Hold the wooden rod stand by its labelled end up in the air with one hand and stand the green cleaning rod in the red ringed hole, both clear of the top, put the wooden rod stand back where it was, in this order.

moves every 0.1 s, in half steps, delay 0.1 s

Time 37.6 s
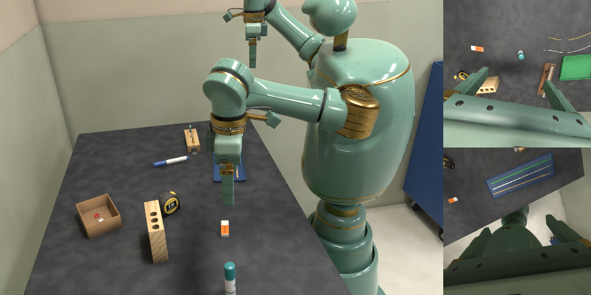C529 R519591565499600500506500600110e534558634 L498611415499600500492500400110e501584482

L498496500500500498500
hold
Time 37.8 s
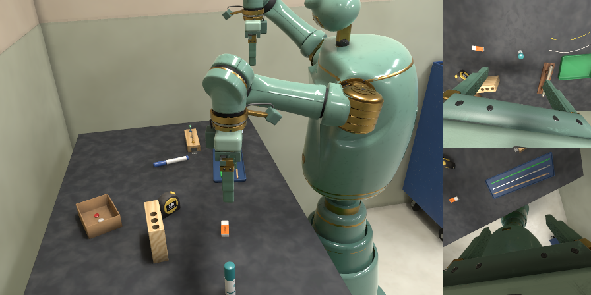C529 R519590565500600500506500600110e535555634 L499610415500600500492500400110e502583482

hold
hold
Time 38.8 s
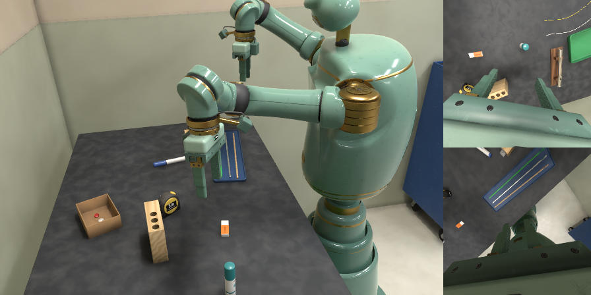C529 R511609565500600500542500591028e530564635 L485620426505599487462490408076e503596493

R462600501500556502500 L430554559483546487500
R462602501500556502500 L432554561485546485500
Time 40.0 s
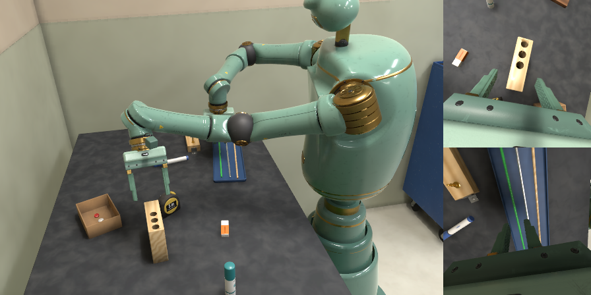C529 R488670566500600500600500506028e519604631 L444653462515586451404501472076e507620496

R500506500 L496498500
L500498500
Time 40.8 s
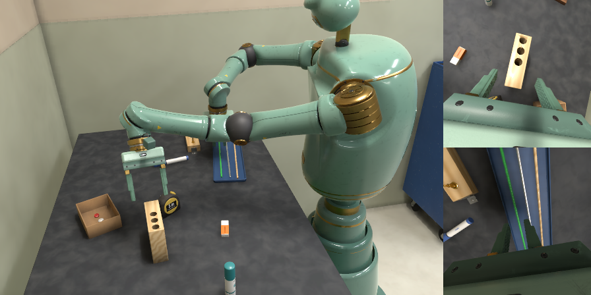C529 R488671566500600500600500506028e519605631 L443653462514586451404500472076e507619495

hold
R502510498500500500489 L504510500
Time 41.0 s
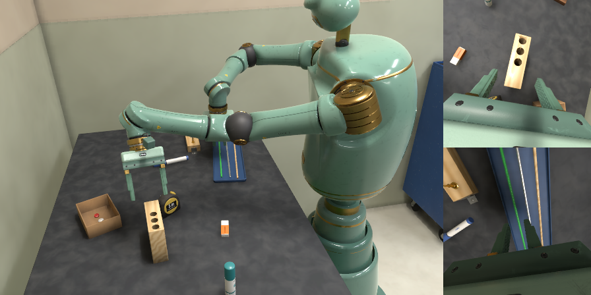C529 R488670566500600500600500506028e519605631 L443653462514586451404500472076e507619495

R502524498 L506522498500502500500
R500544500500502500500 L506542496
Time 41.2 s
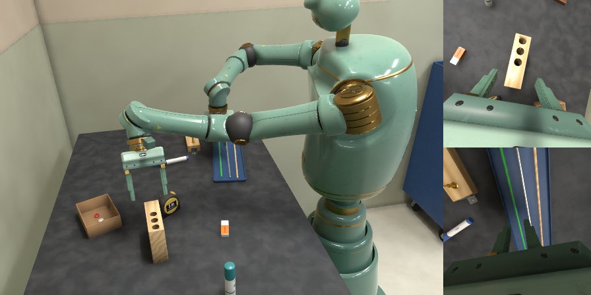C529 R488671566500600500600500506017e519605631 L444653462514586451404500472076e507619495

R500554500 L506556494500502502500
R502552500 L507558491
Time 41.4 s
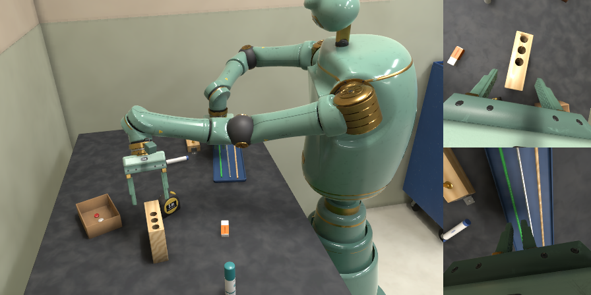C529 R488676566500600500600500505017e519608631 L444657461514586451404500473076e508622495

R502542500 L506550494
R502528500 L504534496
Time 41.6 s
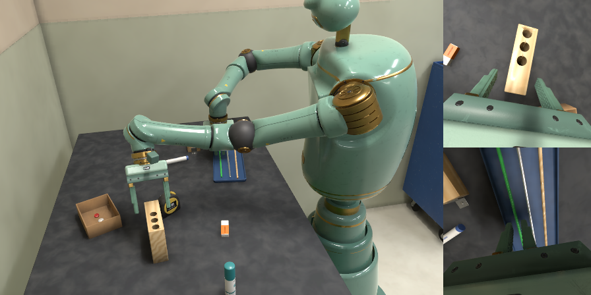C529 R488682566500600501600500505017e519611630 L445664461513586451404500473076e509626495

R502516500 L502520498
R500506500
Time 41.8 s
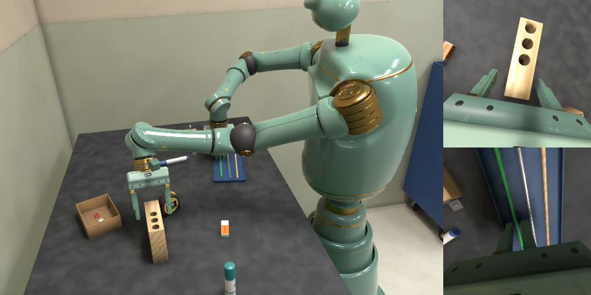C529 R488685566500600500600500505017e519613629 L445669460513586451404500473076e510628494

hold
hold
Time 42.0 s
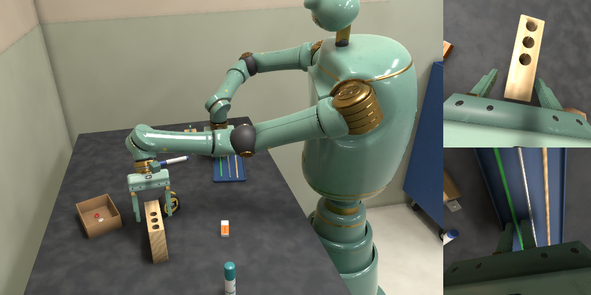C529 R488686566500600500600500505017e519613629 L445669460513586451404500473076e510628494

R502500500500500500483 L500498500500500500460
L502498500500500500460
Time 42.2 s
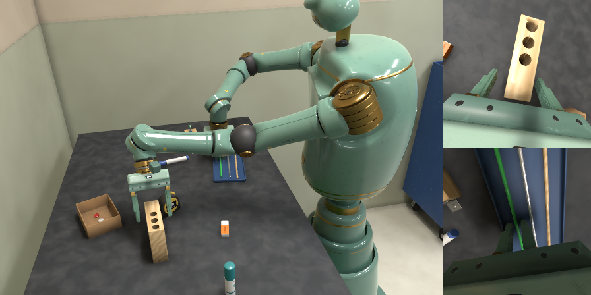C529 R488686566500600500600500505017e519613629 L445669460513586451404500473073e510628494

L502498500500500500460
L502500500500500500461
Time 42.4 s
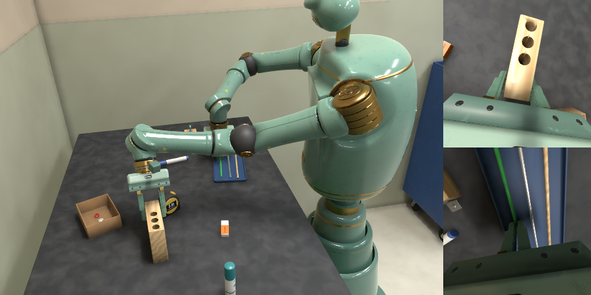C529 R488686566500600500600500505005e519613629 L445669460513586451404500473039e510628494

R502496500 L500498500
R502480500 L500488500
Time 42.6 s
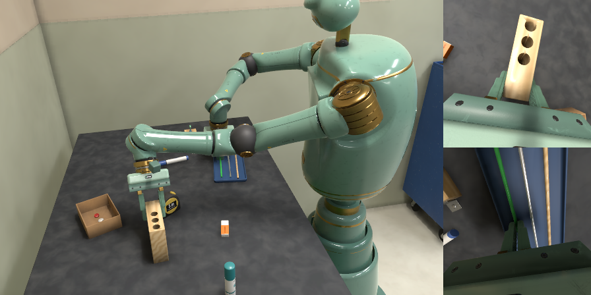C529 R488686566500600500600500505005e519613629 L445669460513586451404500473039e510628494

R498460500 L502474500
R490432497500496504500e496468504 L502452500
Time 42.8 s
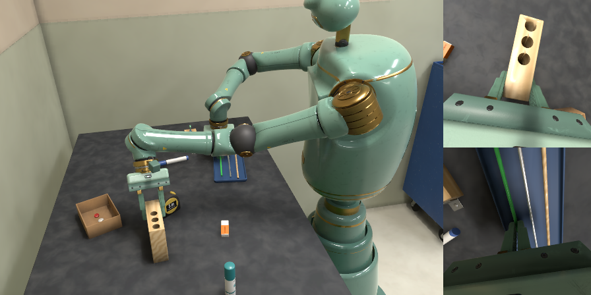C529 R488683566500600500600500505005e519613630 L445668460513586452404500473039e510628494

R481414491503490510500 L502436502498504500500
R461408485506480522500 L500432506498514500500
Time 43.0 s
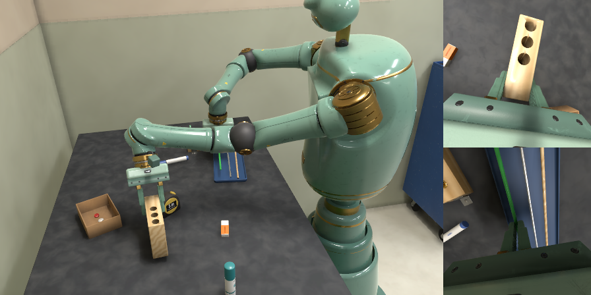C529 R486673565496600501600504508006e519607630 L445661460513587451403500474039e509625496

R444412476508470530500 L503440510498526500500e510500527
R434412469508464535500 L503448516498538500500e520518529
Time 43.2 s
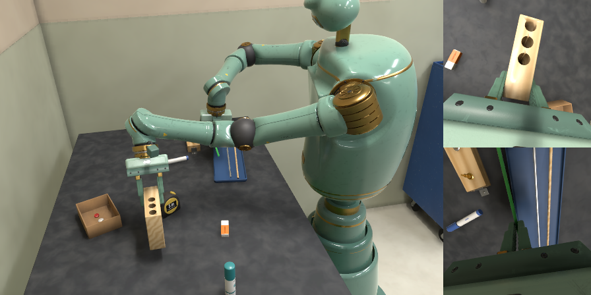C529 R482666564489599502598511516005e518603629 L445656461510587451402500480039e510625498

R429414465509462537500 L505456520498548500500e524530526
R427416459509462539500 L504460524498552500500e526534522
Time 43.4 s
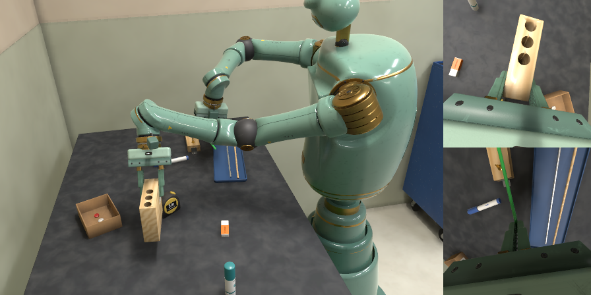C529 R475657560476597503593522529004e516597626 L445651463502586450400499496039e512627501

R427416455509462539500 L504462524498554500500e523534512
R426416451509462539500 L504468522498556498500e520534503
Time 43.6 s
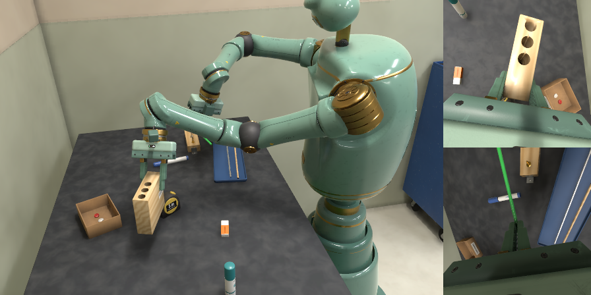C529 R467648555462592502584534543004e515591623 L445647465491586450401499515039e515630503

R428416447509462539500 L503474518498556498500e518532495
R430418443509462539500 L501478518500554500500e515532487
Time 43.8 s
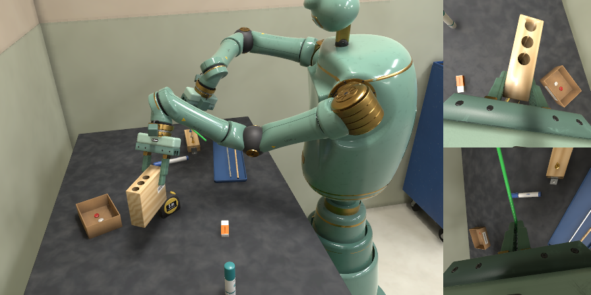C529 R457637549446584498568545558004e514585618 L446644468479586454409500541039e518636503

R432422439507462540500 L501482516500552500500e511532481
R431422435507460540500 L501486516498554500500e510534473
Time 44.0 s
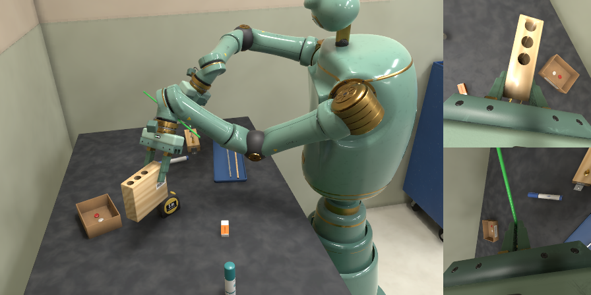C529 R452631544438578494557550565004e513584616 L446642469473587458415499553039e518637503

R435426432509460539500 L499492514498556500500e510532467
R441428432509460541500 L499494512500554500500e508524475
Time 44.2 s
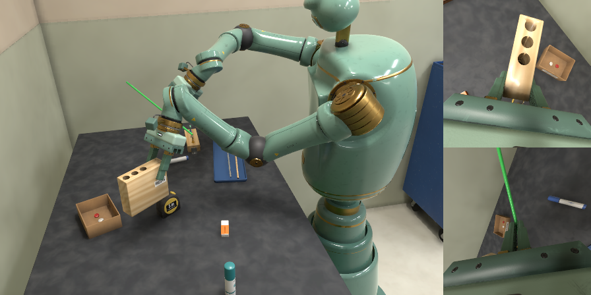C529 R444623537429569486539555574004e512582613 L446641471465586464428500569039e519641500

R445432430507460542500 L499496512500554500500e507518483
R447438431507460542500 L497496512498554502500e504518472
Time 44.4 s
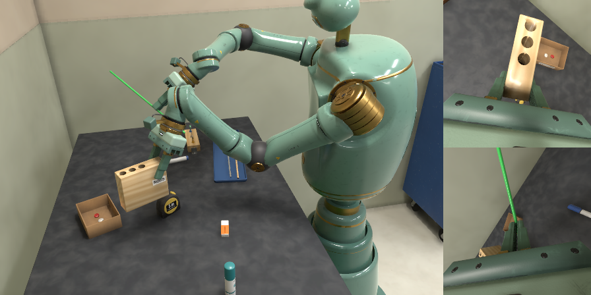C529 R438615530422559478520556580004e512582609 L445641472459587472443500582039e520643497

R453444431509460539500 L495496510498554502500e502516466
R459452431509460539500 L495498508500554500500
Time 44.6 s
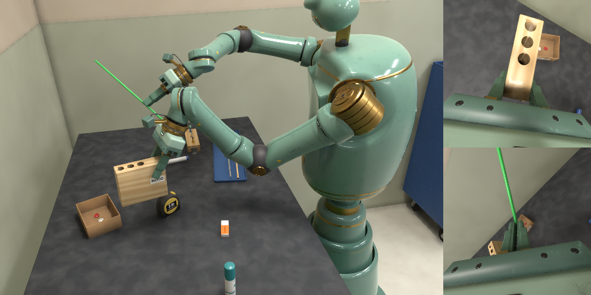C529 R431608520418546466495554584004e511583604 L444641474452586483466500594039e521646493

R463456432507462540500 L493498509500554500500
R469464436507460542500 L491496509500554502500
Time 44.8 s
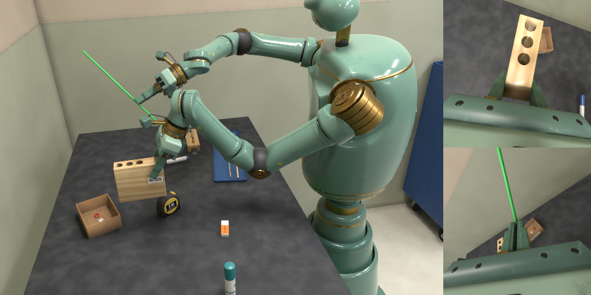C529 R428604515418538458481550584004e510584602 L444641475451587491481499598039e521646492

R478472439507460540500 L490496507498554502500
R482476441507460540500 L488496507498554502500
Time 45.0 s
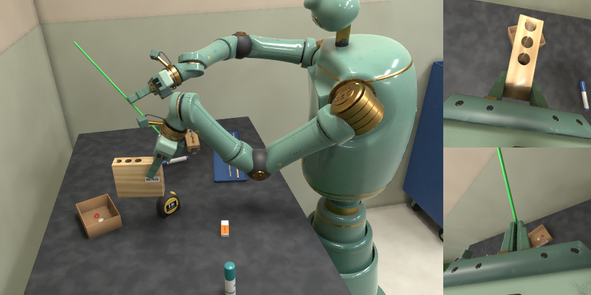C529 R425600508420528448462544581004e510586599 L443641476450586501501499600039e520646490

R486480443509460539500 L488498505500554500500
R492484448509460539500 L488498503500554500500
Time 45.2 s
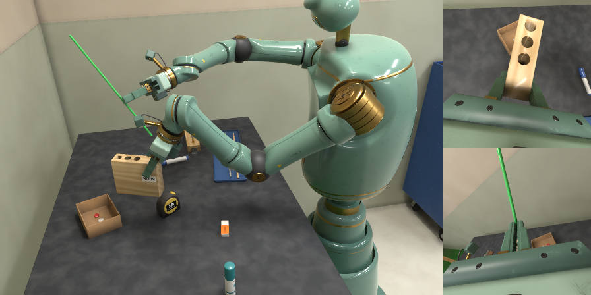C529 R423597500426516434441532574004e509589594 L441641477452587514526500596039e517645484

R499488456509460539500 L490496499500554502500
R505492462507462538500 L492496497500554502500
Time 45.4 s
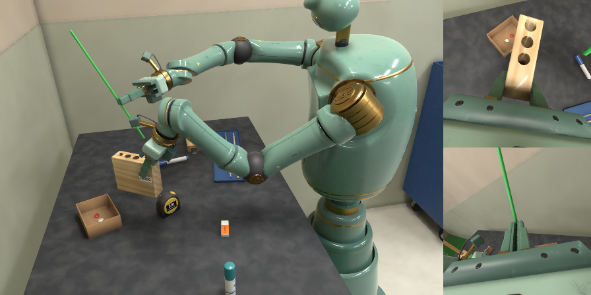C529 R423596495435509425427520566004e509589589 L439642477456587523545500589039e516643479

R508492467506466534500 L491496493500554502500
R508494475506474526500 L491496491500552502500
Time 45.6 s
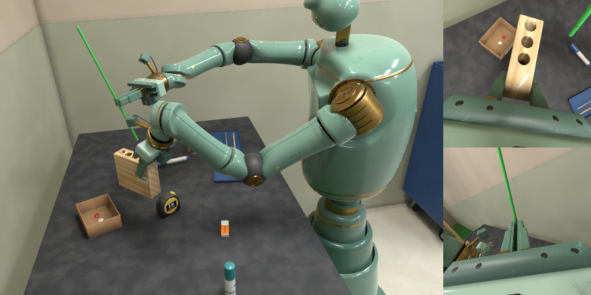C529 R423596493442504419419511558004e509589587 L439642476460587530558499581039e515642477

R507496483505482518500 L493496488500546502500
L495496492500534502500
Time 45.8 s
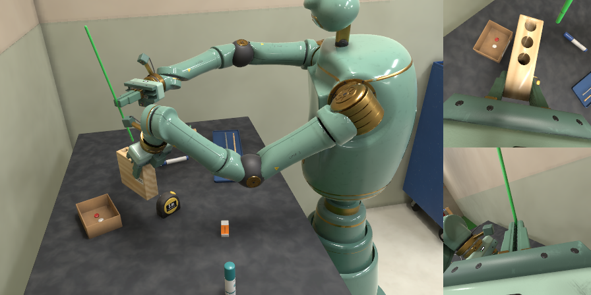C529 R424595490450501413413501550004e510590581 L437641475467586538575500566039e512638469

L498496496500522500500
hold
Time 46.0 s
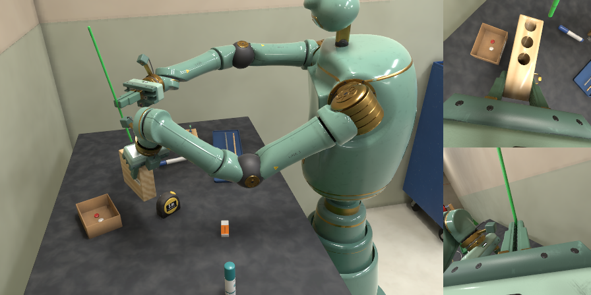C529 R424595489451500413413500549004e510590580 L437642474470586541580500560039e511637468

L502496498
hold
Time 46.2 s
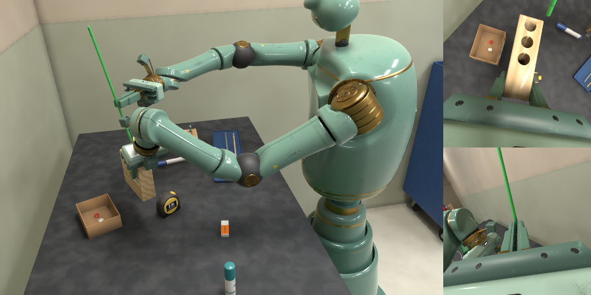C529 R424595490451500413413500549004e510590580 L437641474472587541581499558039e511635466

R502498500 L502496500502500502500
hold
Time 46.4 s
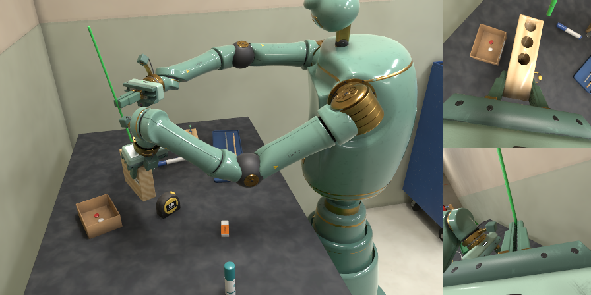C529 R424595490451500413413500549004e510590580 L437641474471587541581499558039e511636466

hold
L502498500
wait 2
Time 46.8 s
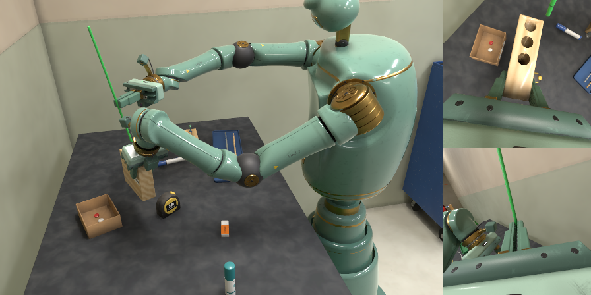C529 R424595490451500413413500549004e510590580 L437641474471586541581499558039e511636467

L502498502
hold
hold
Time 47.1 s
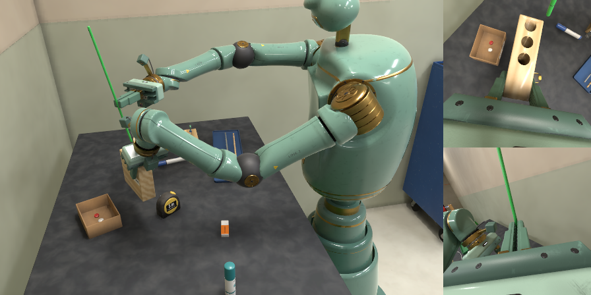C529 R424595490451500413413500549004e510590580 L437642474471586541581499558039e511636467

hold
R504498504496498502500 L504496504
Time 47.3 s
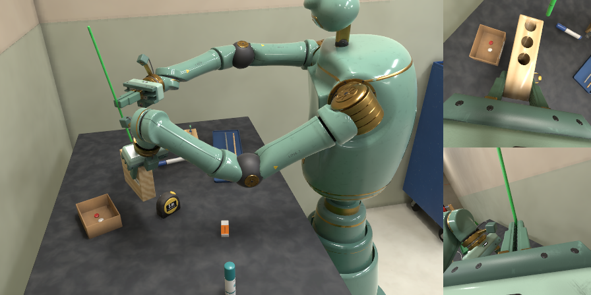C529 R424595490451500413413500549004e510590580 L437642474471586541581499558039e511636467

R507498508492498505500 L507496508
R509496513488500507500 L507498514
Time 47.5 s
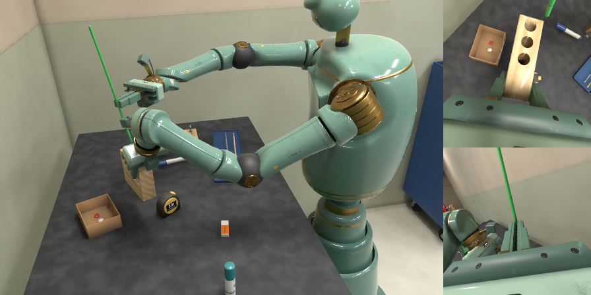C529 R424595490451497413413500549004e510591581 L437642475471586541581500558039e511636467

R513496517485500509500 L509496517
R515494521481500511500 L510496521
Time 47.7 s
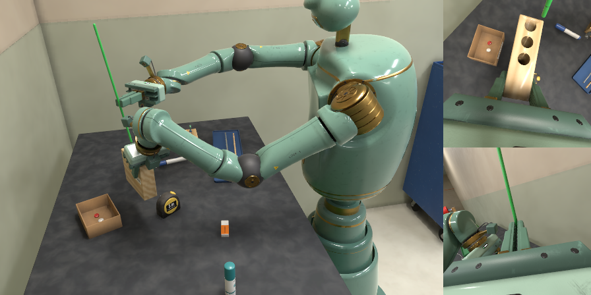C529 R425595492451492413413500549004e509595585 L438642477471586541581500558039e511637468

R515494521481500513500 L510496521
R511494515487498509500 L507496516
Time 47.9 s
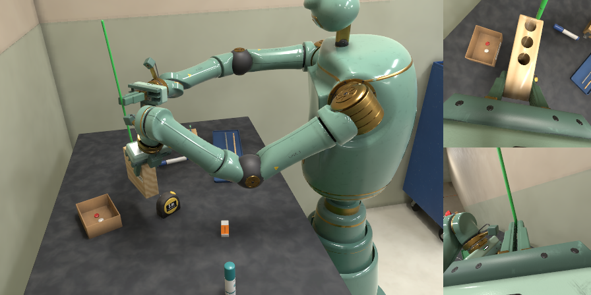C529 R426595494451486414413500549004e509598587 L439642479471586541581500558039e512638468

R509496509490498507500 L507496508
L504498504
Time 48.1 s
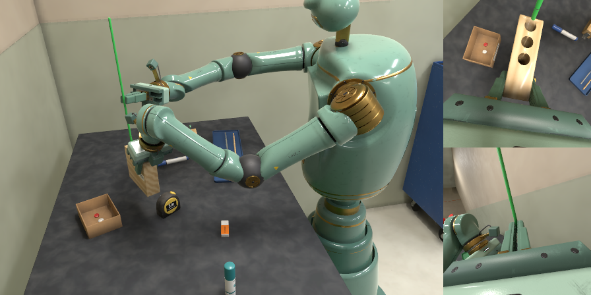C529 R427594495452480414413500549004e509603590 L439642480471586541581500558039e512638469

hold
R502498502
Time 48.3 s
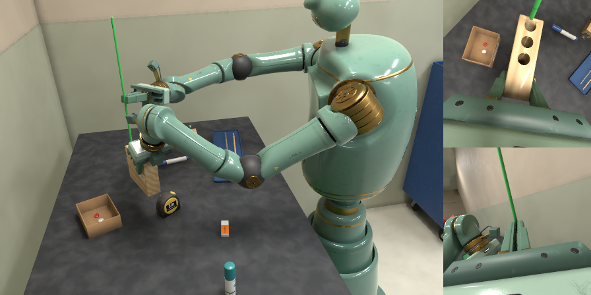C529 R427594496452479415413500549004e509604590 L439642480471586541581500558039e512639469

hold
hold
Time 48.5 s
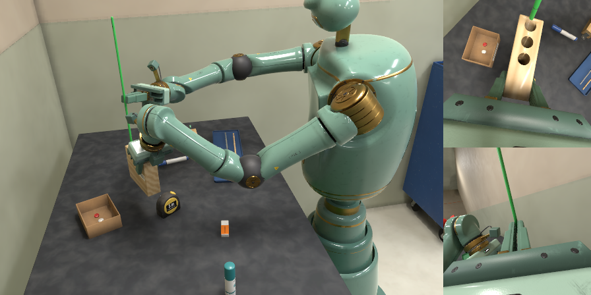C529 R427594496452479415413500549004e509604590 L439642480471586541581500558039e512639469

hold
L502494498
R504500500
hold
